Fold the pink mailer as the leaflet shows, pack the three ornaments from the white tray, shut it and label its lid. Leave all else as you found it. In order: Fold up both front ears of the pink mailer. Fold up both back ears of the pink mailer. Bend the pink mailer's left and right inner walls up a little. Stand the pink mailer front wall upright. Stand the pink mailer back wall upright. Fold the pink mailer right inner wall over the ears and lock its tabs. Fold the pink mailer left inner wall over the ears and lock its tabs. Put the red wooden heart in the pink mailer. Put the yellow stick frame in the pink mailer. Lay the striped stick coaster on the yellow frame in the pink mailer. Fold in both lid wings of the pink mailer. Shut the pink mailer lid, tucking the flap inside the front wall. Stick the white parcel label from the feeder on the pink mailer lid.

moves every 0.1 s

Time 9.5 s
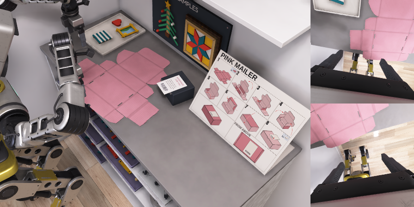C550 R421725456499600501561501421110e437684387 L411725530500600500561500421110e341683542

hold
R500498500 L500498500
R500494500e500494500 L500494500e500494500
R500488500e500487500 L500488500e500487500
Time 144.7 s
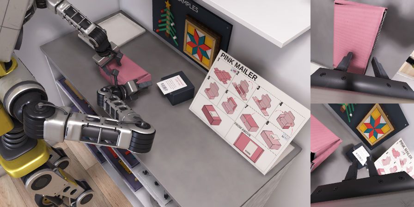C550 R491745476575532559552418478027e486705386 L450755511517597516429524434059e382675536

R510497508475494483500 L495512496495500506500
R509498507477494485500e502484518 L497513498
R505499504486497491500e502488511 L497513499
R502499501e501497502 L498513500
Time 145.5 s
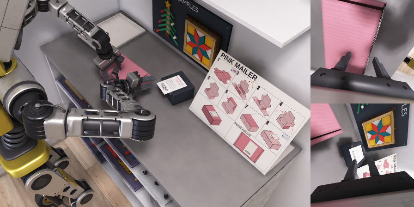C550 R495743479578534553531406514030e487700393 L448761510512599510428516432066e383678536

hold
R501500500500500500500
R501502501500500499500 L498506500
R504512503503500494500 L498500500
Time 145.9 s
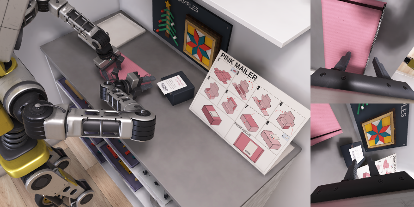C550 R495743479577533554531406514030e487700392 L448761510512599510428516432066e383678536

R508524504506500488500 L498493500
R509528504507500485500 L499481500
R509526504507500486500e491524515 L499470500
R515520508505500490500e493515514 L499467500
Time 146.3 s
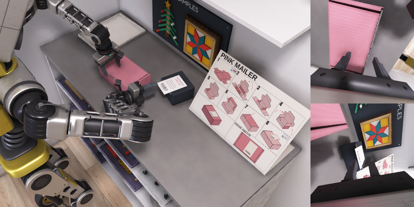C550 R499755481582512556511401505030e484710398 L448753510511599510428514432066e382675536

R521513511503500494500e495508511 L500470500
R519507509 L500481500
R512502505 L500494500
R505500503500500500500
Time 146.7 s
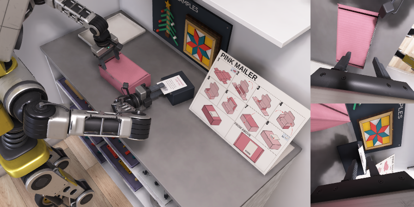C550 R507758485583506556505400503030e482713401 L448744510510599510428514432066e380670536

R502500501
hold
R500500500500500500470
hold
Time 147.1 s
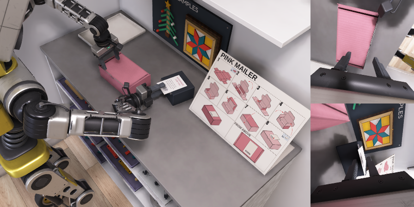C550 R507758485583505556505400502013e482713401 L448744510510599510428514432066e380670536

hold
hold
hold
hold
R500496500 L506500502499489500497
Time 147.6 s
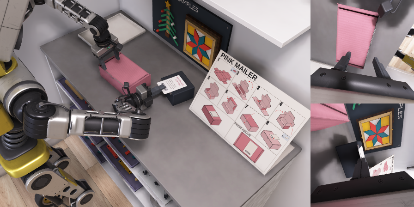C550 R507758485583505556504400502000e482713401 L448745510510599510428514432066e380670536

R497487499 L511500504497478499493
R487472495500497501500 L513500505497475499500e511500493
R474463491499493502500 L513499506498475499496
R458474487497488504500e508480478 L514499505498475499500
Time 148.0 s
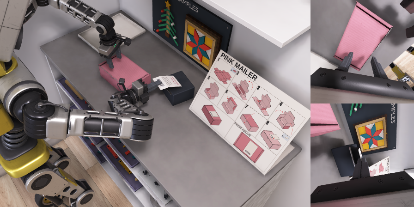C550 R503750484581507559506400503000e485707395 L452745512508599509452512413054e385671534

R445490488497484505500e504489483 L513500505497475499497
R441499499497484504500e500499500 L513500505497475499500
R443502514498487503500e496507520 L513499505498475499496
R449502531499493502500e491514541 L513500505498475499500
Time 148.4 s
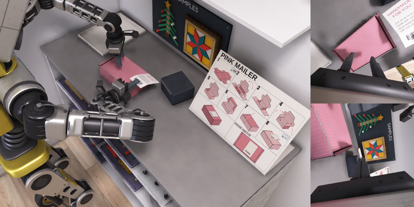C550 R476745483564515576511401510000e486705395 L459744514506600508494508401048e389672531

R457503543e484518554 L513500505497475499496
R461503548e478518556 L513500505497474499500
R464501544e476515549 L514499505498475499496
R478500526 L513500504498475499500
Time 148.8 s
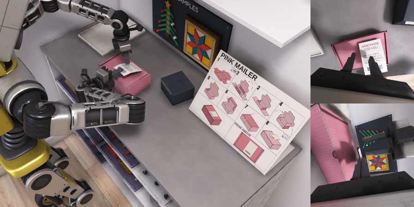C550 R459746503562516576512401511000e477713419 L465744516504600506533504406040e394674527

R493500508 L513500504498475499496
L513500504498476499500
L511500504498479499500
R500500500 L507500503498487499500
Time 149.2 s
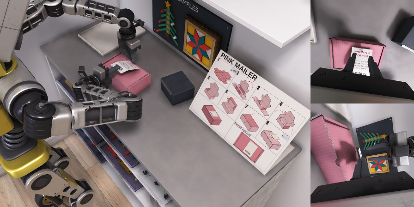C550 R457746505562516576512401511000e475713421 L470744518503600504562501421036e398677523

L504500502499494499500
hold
hold
hold
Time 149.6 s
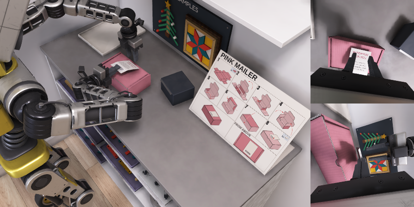C550 R457746505562516577512401511000e475713421 L471744518504600503568500427036e398677523

R501508500 L500508500
R501517499500499500500 L500517500e504505498
R501521499 L501521499501499501500
R501518499 L501520499
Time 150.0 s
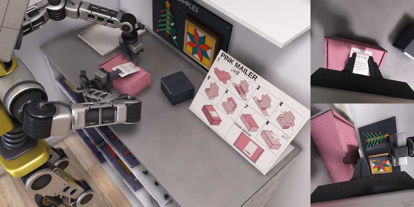C550 R458753505562516577512401511000e474716420 L472751518503600504569501428036e400679522

R500511499 L500522499500500500500
L500523500
L500522500
R500500500 L500519500
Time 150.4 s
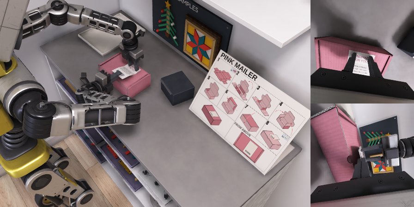C550 R458755505562516577511401511000e474718420 L472759518504600504569500428036e401685521

L500516500
hold
hold
R499500500500499500512
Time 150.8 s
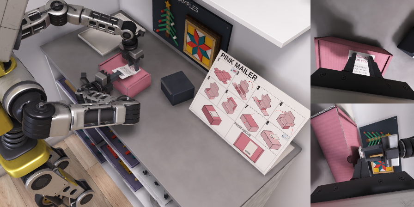C550 R458755505562516577511401511005e474718420 L472759518504600504569500428036e401685521

hold
hold
hold
R501501500
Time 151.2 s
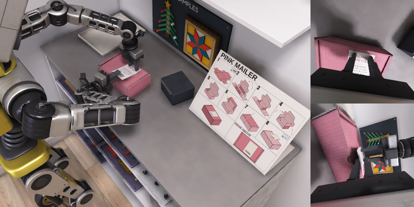C550 R457755504561515578511401511012e474717420 L472759518504600504569500428036e401685521

R498500497
R492500492
R486500486e497504501
R491498478500501500509e502501495 L500511500
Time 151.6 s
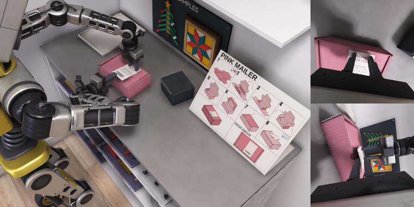C550 R453754500561516578511401511012e474719419 L472759518504600504569500428036e401685521

R505493472e511494483 L500502500
R517489469500500500510e518488472 L496496497
R519487468e519484469 L490492490
R518487467500500500509 L485494486
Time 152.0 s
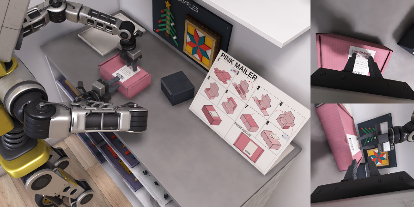C550 R458749485561516578511401511041e480714409 L469757515504600504569500427036e399683523

R518488467e513490459 L483503485
R519488468501500500510e510492453 L487511488
R519488467e508487454 L495517494
R514490475 L499515499
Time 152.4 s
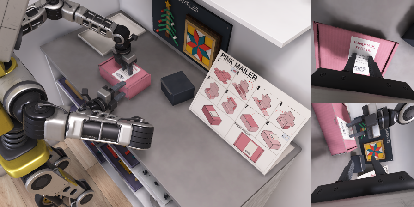C550 R466743470561515578511401510050e485709389 L465759512505600505569500427035e396681526

R507497489 L499516499
hold
hold
hold
hold
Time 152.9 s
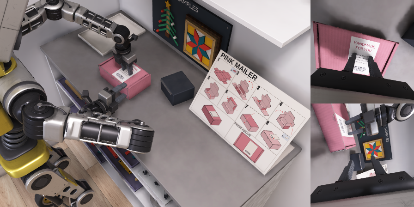C550 R467743469561515578511401510050e485707385 L465759512504600504569500427035e396682526

L499511499e502501498
L499502499
R501500501 L495496495
L489492489
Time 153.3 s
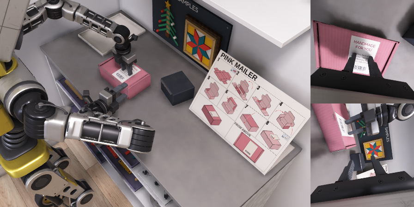C550 R467743469561515578511401510050e485707385 L464759511503600504569501427036e396680526

L485494486
L484503485
L488511489
L494517495
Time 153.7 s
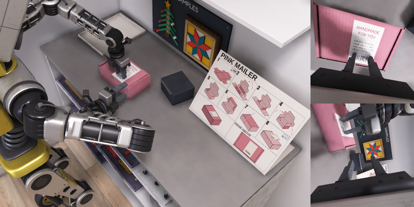C550 R467743469561515578511401510050e485707385 L458758505504600504569500427036e393678528

L499516498
hold
hold
hold
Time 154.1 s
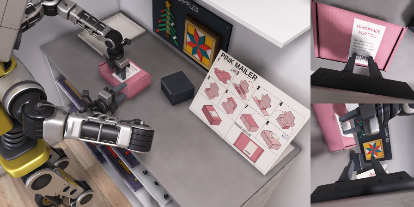C550 R467743469561515578511401510050e485707385 L457759505504600504569500428036e393678528

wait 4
R503501501
hold
R503501501
hold
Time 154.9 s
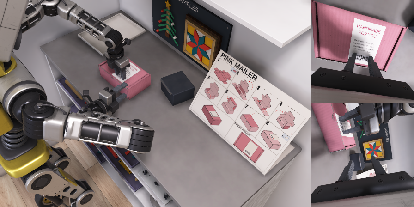C550 R467743469561515578511401510050e485707385 L457759505504600504569500428036e393678528

hold
L499505499e501499499
L499494499e498492500
L498476499e496485501
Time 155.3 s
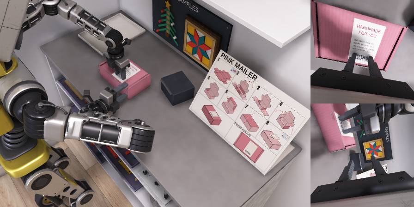C550 R468744469561515578511401510050e485707385 L457759505503600504569501427036e393677528

R499499500 L497460502500500500511e490479504
L488461509500500500500e482477509
L478469516500500500511e474478514
L471475521
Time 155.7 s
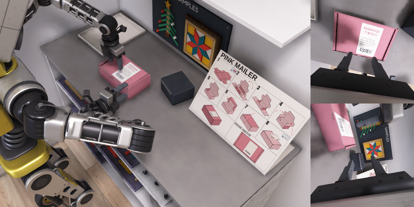C550 R468743469561515578511401510050e485707385 L452743508504600504569500427058e385667532

L468479522500500500512
L468481522
L470483521
L481490513
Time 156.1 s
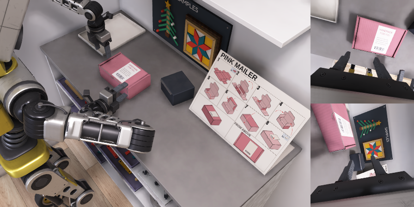C550 R468743469561515578511401510050e485707385 L438734518504600504569500427070e369663540

hold
hold
hold
L500500501
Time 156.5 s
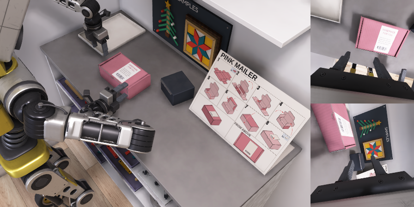C550 R468743469561515578511401510050e485707385 L436733519504600504569500427070e368663540

hold
hold
hold
hold
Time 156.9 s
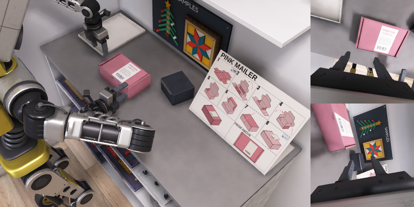C550 R468743469561515578511401510050e485707385 L436733519504600504569500427070e368663540

hold
hold
hold
hold
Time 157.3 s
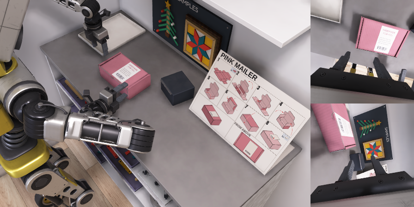C550 R468743469561515578511401510050e485707385 L436733519504600504569500427070e368663540

done
